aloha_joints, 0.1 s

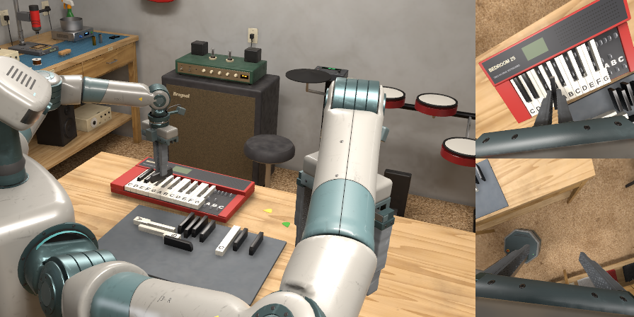R joints 165 72 -128 110 -58 115 -142, 387 -479 1273, 0 0 -100, 0 -100 0, 128. L joints 103 57 -112 83 -81 80 33, 646 472 958, -1 -1 -100, 16 -99 1, 11. Torso joints 709. Base. Camera -162 -900 1776, 57 69 -44, 78 -63 2
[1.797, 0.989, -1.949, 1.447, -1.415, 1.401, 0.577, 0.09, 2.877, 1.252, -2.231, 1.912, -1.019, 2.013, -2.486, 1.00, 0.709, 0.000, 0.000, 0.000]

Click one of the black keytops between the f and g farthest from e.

[1.784, 0.961, -1.967, 1.315, -1.395, 1.388, 0.732, 0.00, 2.876, 1.253, -2.232, 1.913, -1.020, 2.013, -2.485, 1.00, 0.710, 0.000, 0.000, 0.000]
